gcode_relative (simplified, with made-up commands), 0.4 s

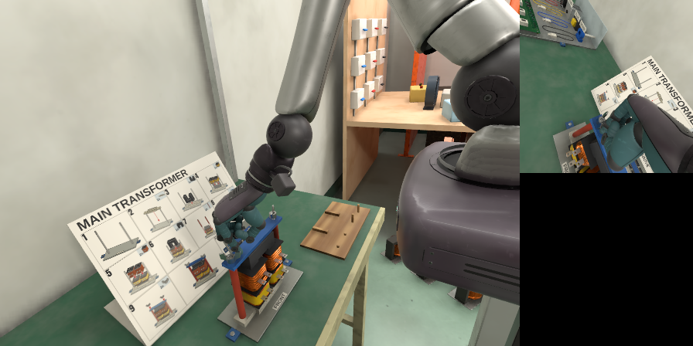R 413 156 192, 0 0 -100, 79 61 0, 0, tips 21 44 80, 17 50 125, 6 44 75, -10 40 66, -22 38 60. Base. Camera 111 462 539, 55 -73 -42, -82 -55 -12

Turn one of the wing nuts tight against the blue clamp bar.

G91 G1 X0.6 Y25.3 Z-0.2
M100 (index) 0.4 -2.4 -0.8
